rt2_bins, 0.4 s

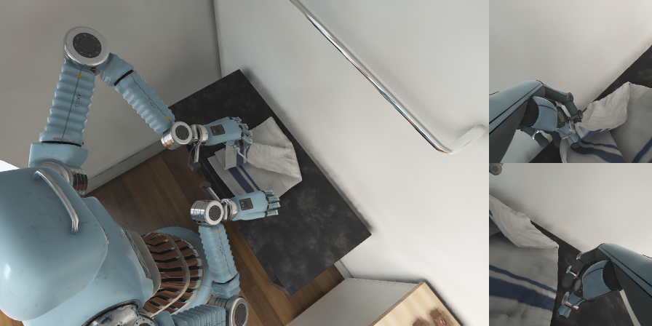R 484 -46 68, 0 0 -100, 96 -28 0, 35, tips 16 63 127, 25 115 127, 6 115 127, -11 116 122, -28 118 106. L 534 151 141, 10 -2 -100, -98 19 -10, 0, tips 16 -77 124, 28 -90 128, 8 -92 128, -11 -90 122, -28 -93 106. Camera 328 -191 1015, 20 29 -94, 83 -55 0

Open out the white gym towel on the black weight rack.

0 127 130 127 128 128 127 172 128 128 128 128 128 128 128 128 128 128 128 128 128 128 128 128 129 129 128 128 128 255 128 128 128 128 128 128 128 128 128 128 128 128 128 128 128
